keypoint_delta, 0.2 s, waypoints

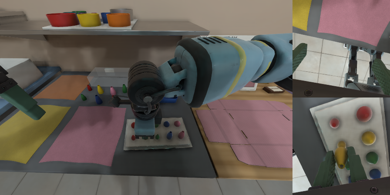R -4 325 161, -1 100 1, 2 -1 100, 22. L -277 155 119, 0 100 0, 100 0 -3, 110. Base. Head 2 44. Camera 392, 0 70 72, 100 0 0

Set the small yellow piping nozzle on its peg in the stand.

R500504501500500505500500495 L500500500
